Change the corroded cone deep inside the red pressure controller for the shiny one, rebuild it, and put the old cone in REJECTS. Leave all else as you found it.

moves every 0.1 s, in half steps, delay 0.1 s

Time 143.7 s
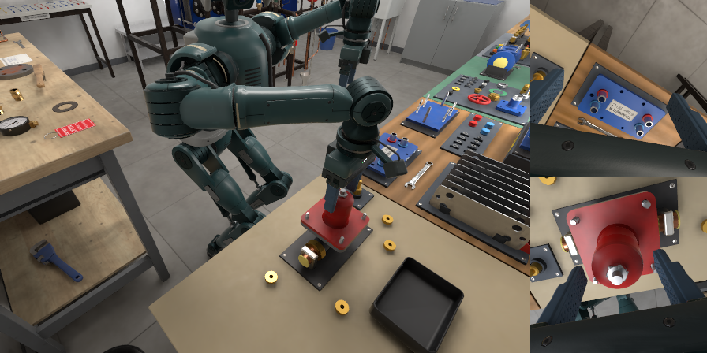C542 R539605345500600500429500430072e464553347 L559587437499600500543501590110e574542511

R500560500
R500534500
R500516500
R500504500
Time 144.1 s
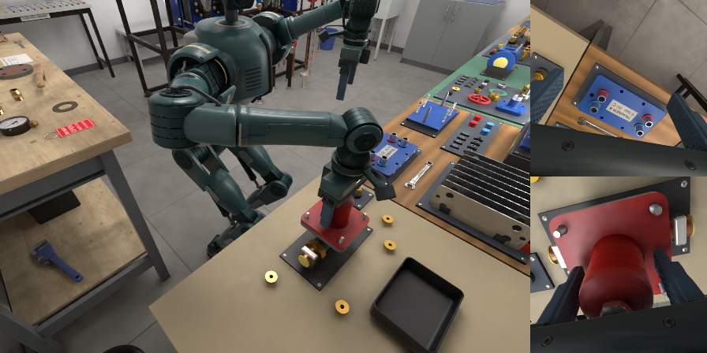C542 R539616345500600500429500430072e464558346 L559587437499600500543501590110e574542511

hold
hold
R500500500500500500460
R500500500500500500460
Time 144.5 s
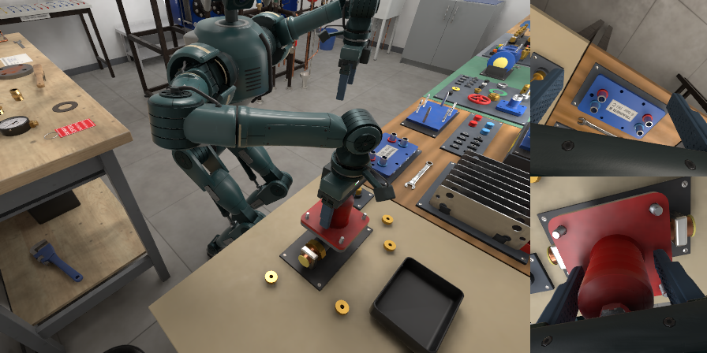C542 R539616345500600500429500430071e464558346 L559587437499600500543501590110e574542511

R500500500500500500460
R500500500500500500460
R500500500500500500490
R500500500500500500490
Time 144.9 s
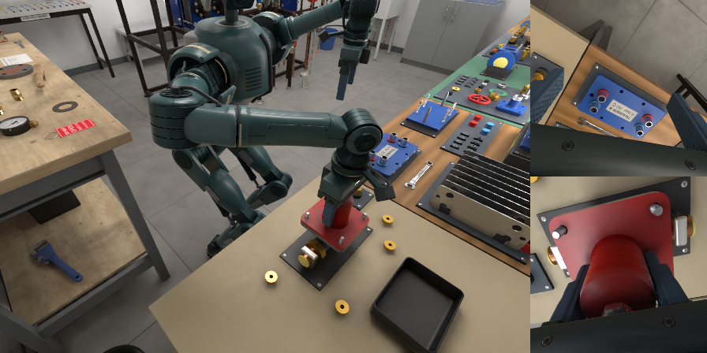C542 R539616345499600500428500430054e464558346 L559587437499600500543501590110e574542511

R500500500501500498490
hold
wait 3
R500476500
R500452500
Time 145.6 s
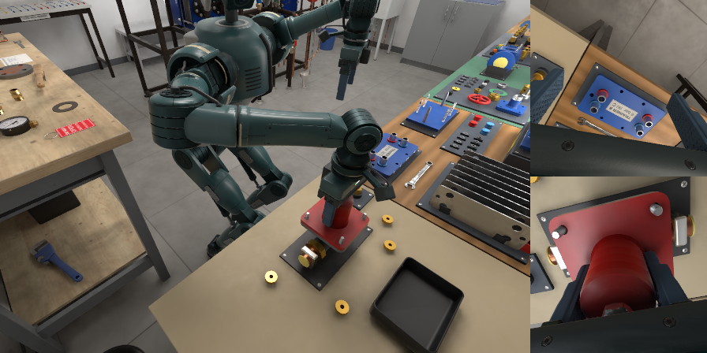C542 R539616345499600500428500430054e464558346 L559587437499600500543501590110e574542511

R501424498
R501412498e503466510
R500394494e506460513
R493392484e504462512
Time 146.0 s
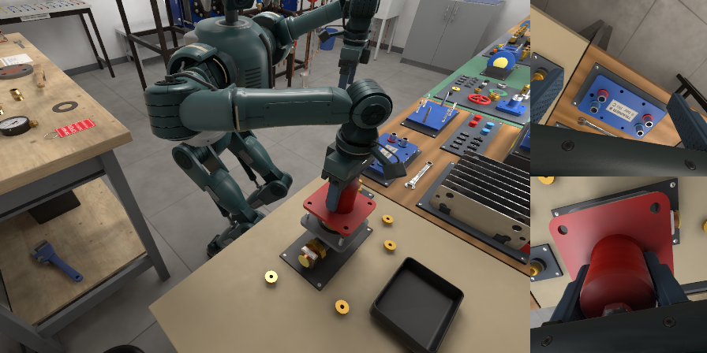C542 R539601345500600500428500430054e464554347 L559587437499600500543501590110e574542511

R479422455
R463466425
R454514409499502502500
R454546411
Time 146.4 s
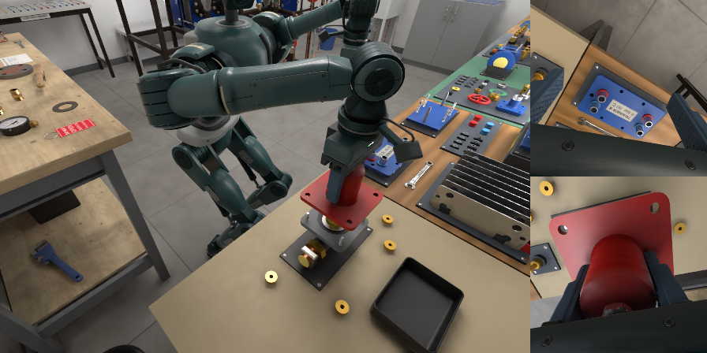C542 R533588334500600501428501430054e462550348 L559587437499600500543501590110e574542511

R458568417
R458574421498500499500
R460576422
R461578424
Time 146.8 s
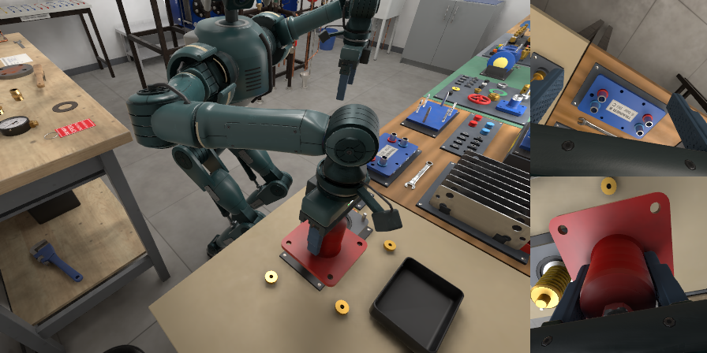C542 R525603316500600501428500430054e457557346 L559587437499600500543501590110e574542511

R462580427e495522496
R463582430
R465582432
R467584437
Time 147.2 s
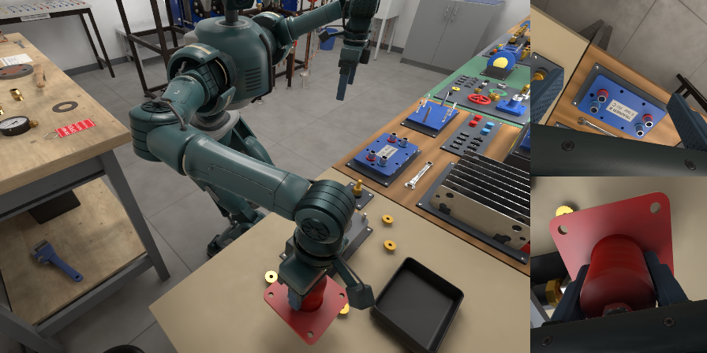C542 R517620301500600501428501430054e456562345 L559587437499600500543501590110e574542511

R474580451
R485568468497500501500
R494548487
R499528497
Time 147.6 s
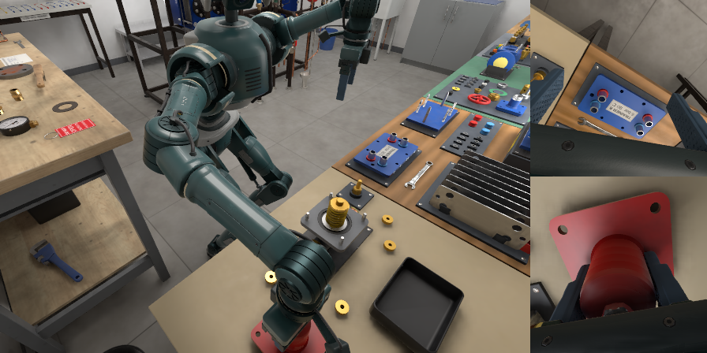C542 R512636292500600500428500431054e459569344 L559587437499600500543501590110e574542511

R500510500
hold
hold
R500502500
R500504500
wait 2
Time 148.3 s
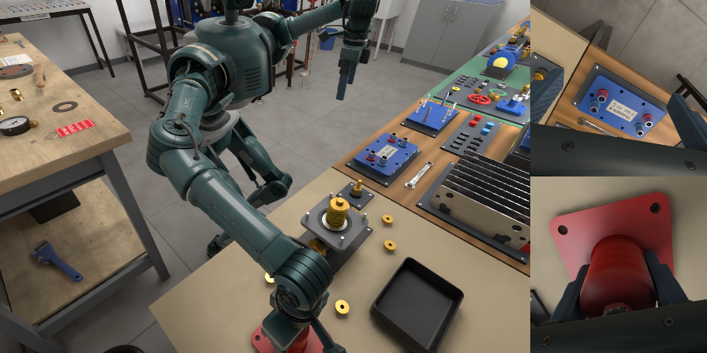C542 R512639292500600501428500431054e460571344 L559587437499600499543501590110e574542511

R500506500498500499518
hold
hold
hold
hold
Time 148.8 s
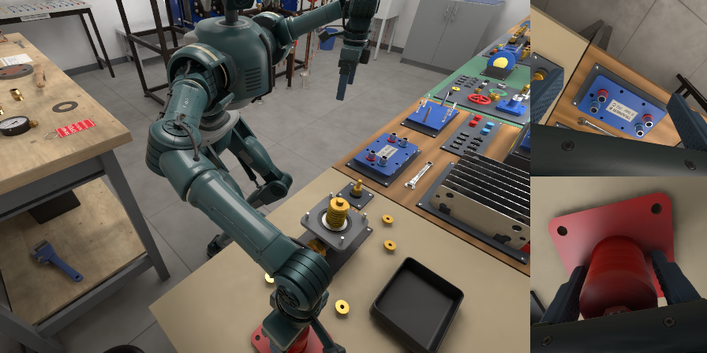C542 R512640292500600500428500430071e460571344 L559587437499600500543501590110e574542511

hold
R500488500
R500464500
R502434501
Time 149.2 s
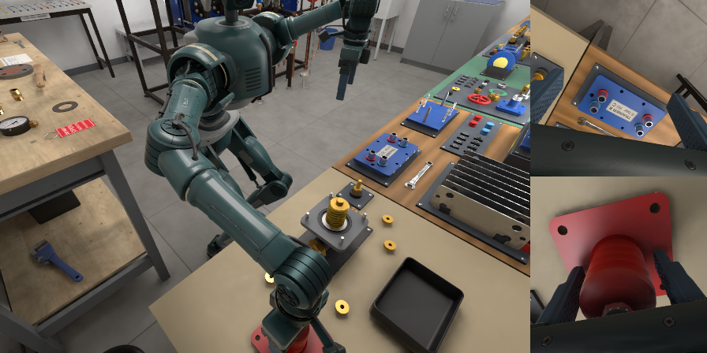C542 R512638292500600500428500431072e460570344 L559587437499600500543501590110e574542511

R502410501
R507400509502500501485
R516404526e498464506
R526414547e493462506
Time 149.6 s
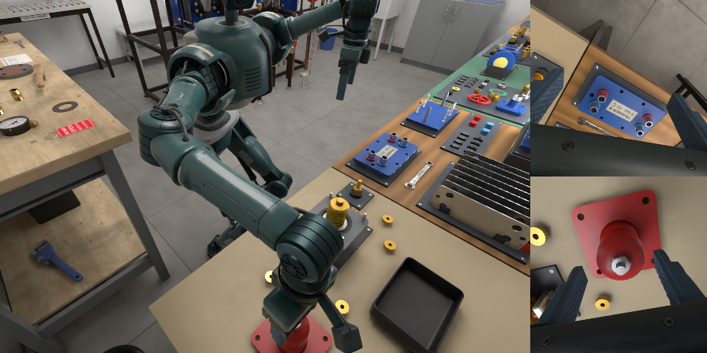C542 R513620293500600500428500431067e458565344 L559587437499600500543501590110e574542511

R532428565
R538442578
R542452583
R544458589
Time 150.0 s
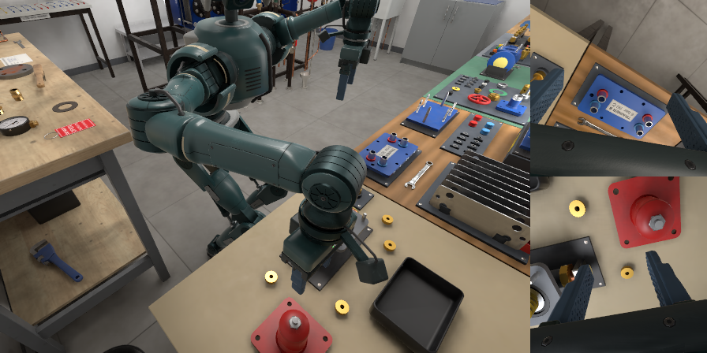C542 R520605307500600500428500431057e456559345 L559587437499600500543501590110e574542511

R546466591
R547472592
R547474592503500499500e519476507
R547482594
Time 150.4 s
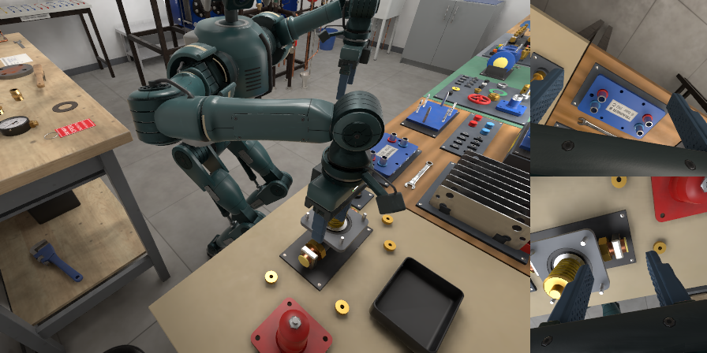C542 R529598326499600499428499431057e458556346 L559587437499600500543501590110e574542511

R545492593
R538506578
R525524551
R513528527
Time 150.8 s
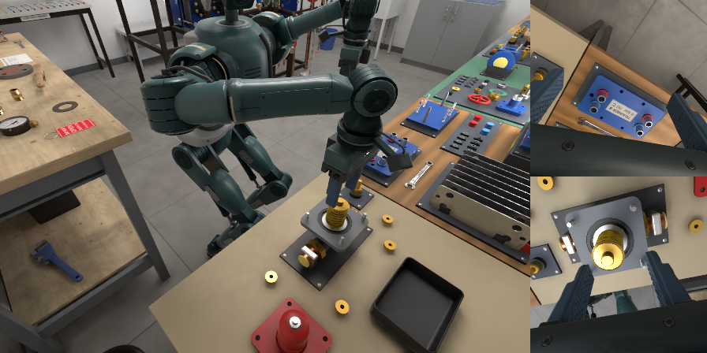C542 R538597343500600500428500431057e463552348 L559587437499600500543501590110e574542511

hold
hold
hold
hold
R500516500
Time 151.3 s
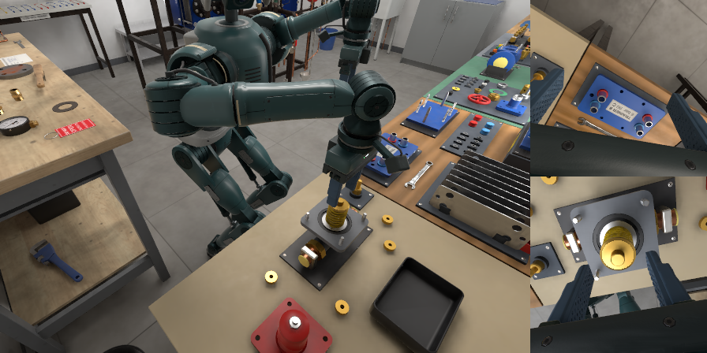C542 R539600345500600500428500431057e464553348 L559587437499600500543501590110e574542511

R500534500
R500552500
R500560500
R500552500
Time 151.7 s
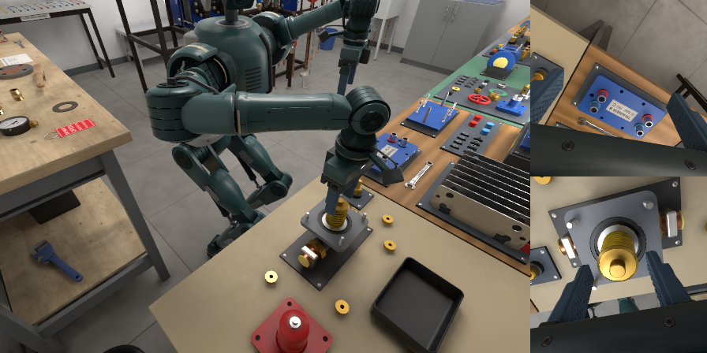C542 R539608345500600500428500431057e464555347 L559587437499600500543501590110e574542511

R500538500
R500522500e500500500
R500512500501500498500
hold
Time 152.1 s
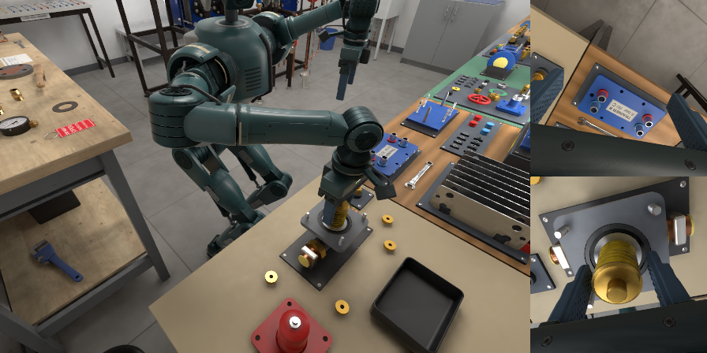C542 R539615345500600500428500431057e464557346 L559587437499600500543501590110e574542511

hold
hold
R500500500500500500460
R500500500500500500460
R500500500500500500460
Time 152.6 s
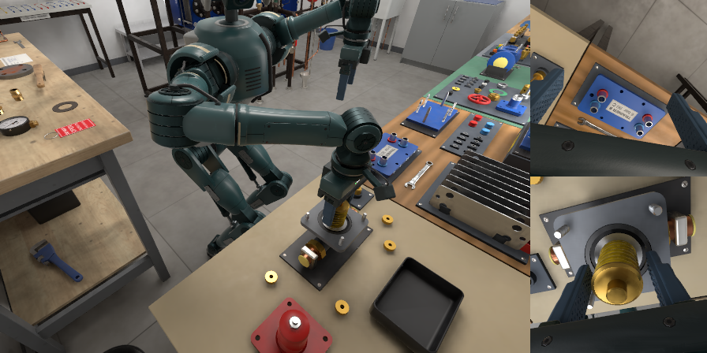C542 R539616345500600500428501431054e464557346 L559587437499600500543501590110e574542511

R500500500500500500460
R500500500500500500490
R500500500500500500490
R500500500500500500490
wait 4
R500480500500506500500
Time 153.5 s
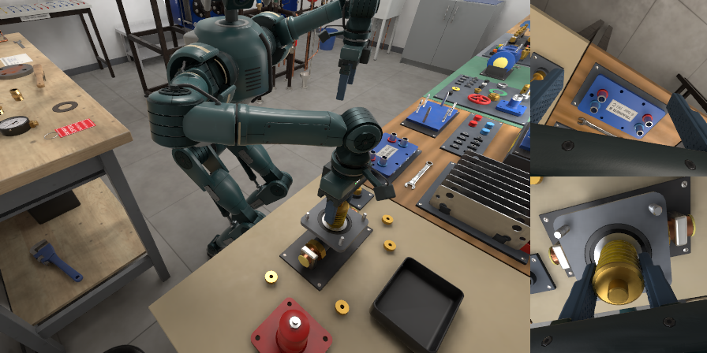C542 R539616345500600500428500431042e464557346 L559587437499600500543501590110e574542511

R501458498500512500500
R505432493500516500500
R509426484500518500500
R523446458500520500500
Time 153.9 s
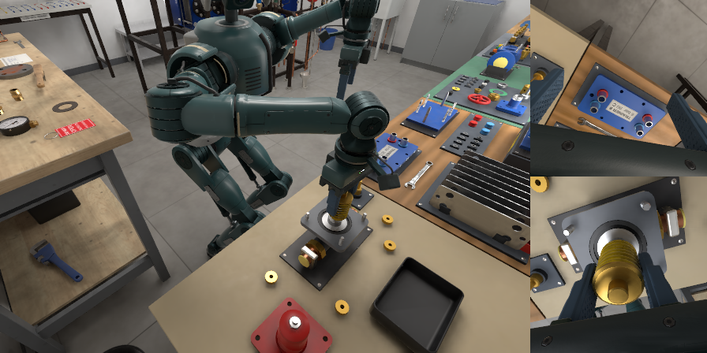C542 R540606344500600500422501437042e464555347 L559587437499600500543501590110e574542511

R536480430500520500500
R541522419499520502500
R539552423498518499500
R531578439498518499500
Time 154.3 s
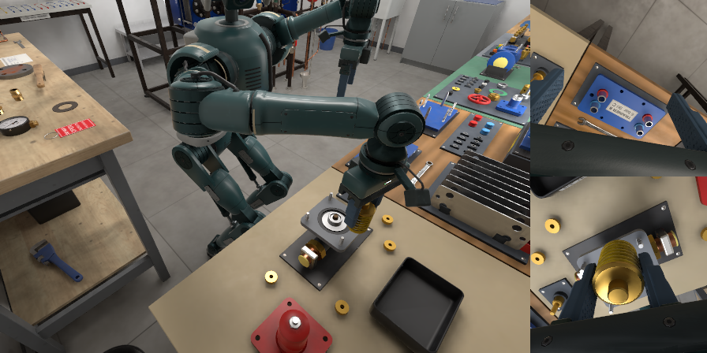C542 R546605331500600501414500449042e473553349 L559587437499600500543501590110e574542511

R523592453498520499500
R515602467498520499500e527536502
R508602480498520499500
R504588491500520500500
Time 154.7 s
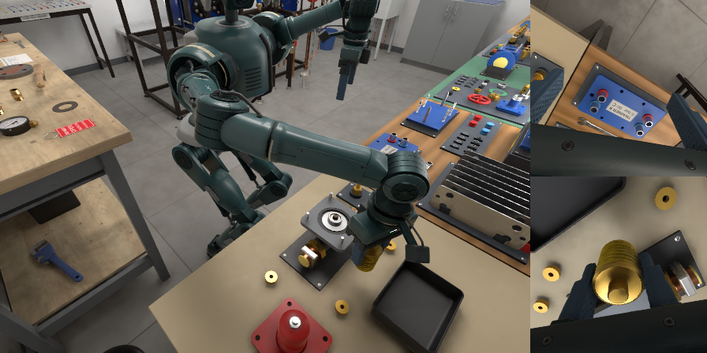C542 R551624322500600500408500462042e481561350 L559587437499600500543501590110e574542511

R501568496500518500500
R501546498500516500500
R500528500500512500500
R499512502
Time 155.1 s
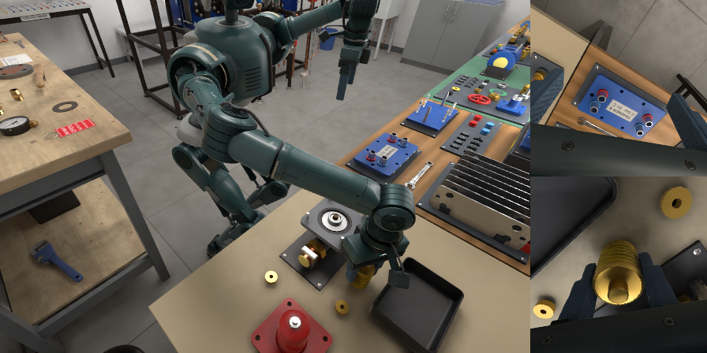C542 R551637321500600501404500474042e484567350 L559587437499600500543501590110e574542511

R500502500498502499500
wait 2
R500504500
R500506500
R500506500500500500500
hold
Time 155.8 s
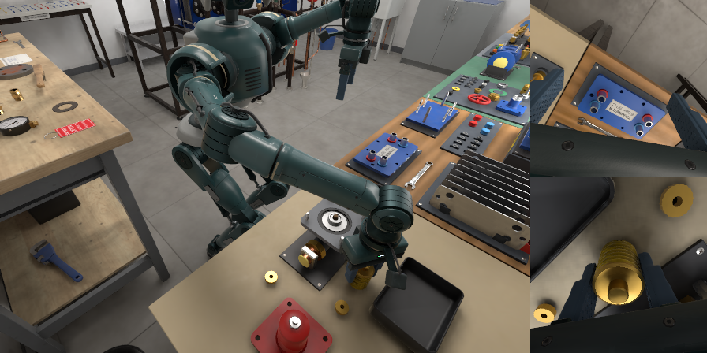C542 R552638321500600500403500475042e484568350 L559587437499600499543501590110e574542511

hold
R500508500500500500515
hold
hold
hold
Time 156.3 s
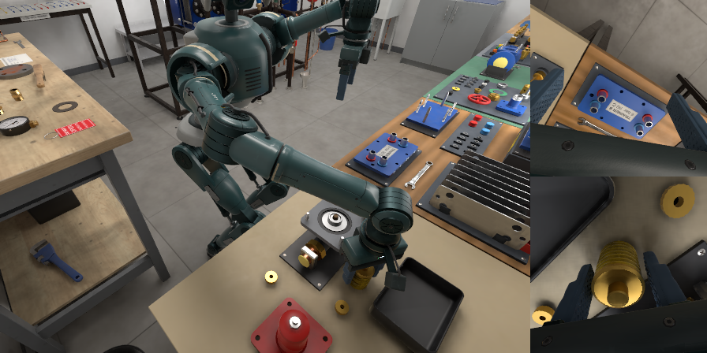C542 R552639321500600500403500475056e484568350 L559587437499600500543501590110e574542511

R500486500500496500500
R500466500500490500500
R500440500500484500500
R499418502500478500500
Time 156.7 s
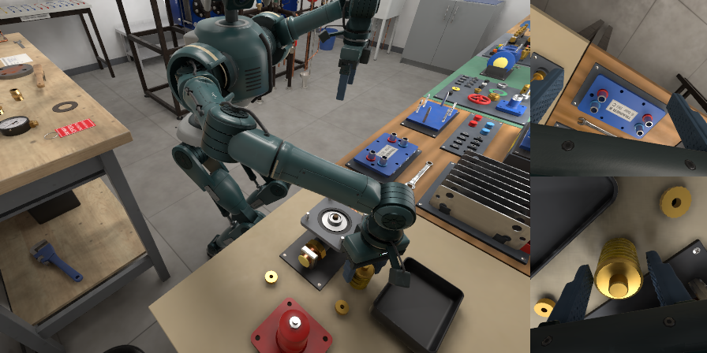C542 R551634321500600500404500471057e484567350 L559587437499600500543501590110e574542511

R496408511500474500484
R487410527500472500500
R475424546500472500500
R465444566500472500500
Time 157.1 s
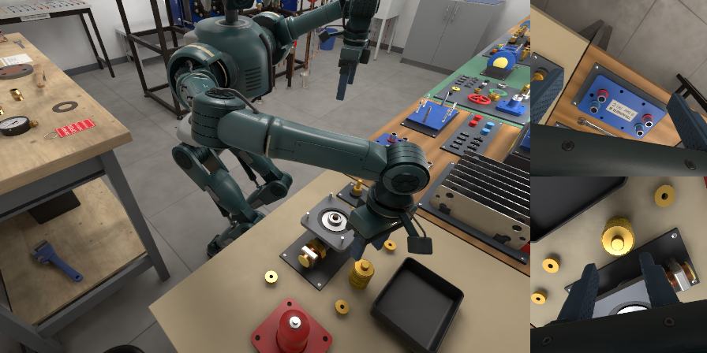C542 R550616325500600500411500453041e480560349 L559587437499600500543501590110e574542511

R460468579500472500500e441476492
R458486584502472501500
R463506571502476501500
R474524548502480501500
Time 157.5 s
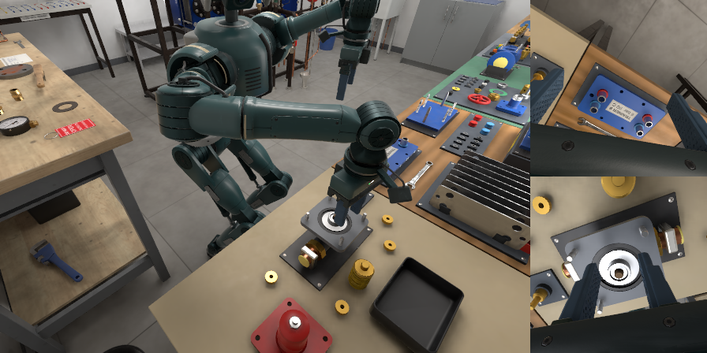C542 R541610340500600500423500437041e468555347 L559587437499600500543501590110e574542511

R489528523502486501500
R496516509
hold
R500500500500500500500
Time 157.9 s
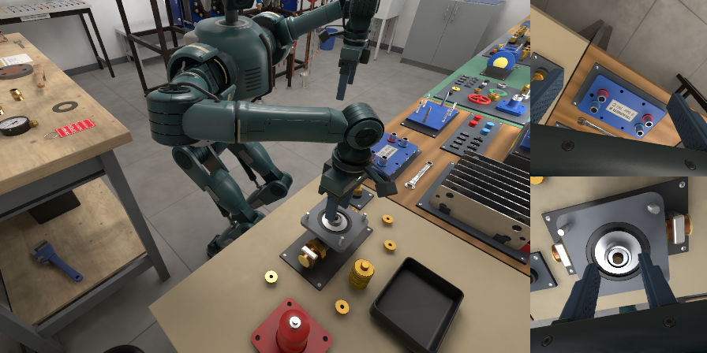C542 R539614345500600500428500430041e464557346 L559587437499600500543501590110e574542511

hold
R500508500
R502522501
R500530500
R500530500500498500500
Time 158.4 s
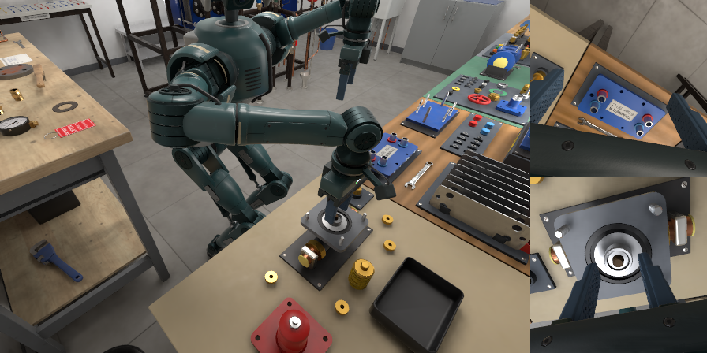C542 R539616345500600500428500430041e464557346 L559587437499600500543501590110e574542511

R500522500
R500516500
hold
R500502500
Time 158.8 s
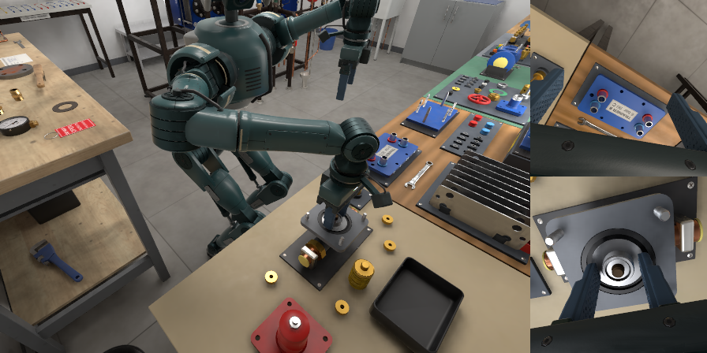C542 R539621345500600500429500430041e464559346 L559587437499600500543501590110e574542511

hold
R500500500500500500460
hold
hold
hold
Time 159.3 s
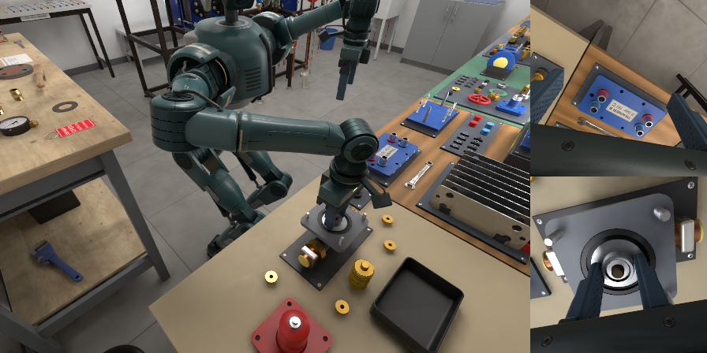C542 R539621345500600500429500430032e464559346 L559587437499600500543501590110e574542511

hold
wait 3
R500478500500504500500
R500454500500506500500
R497432503500508500500
